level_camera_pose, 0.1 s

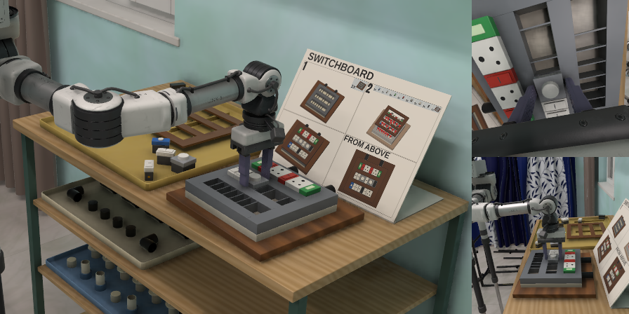R 75 740 1537, 0 100 1, -77 0 -64, 50. Base. Camera 818, 2 41 91, 100 -5 0
R519685634500600501423500436050 B500500500

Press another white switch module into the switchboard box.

R519685634500600501423500436058
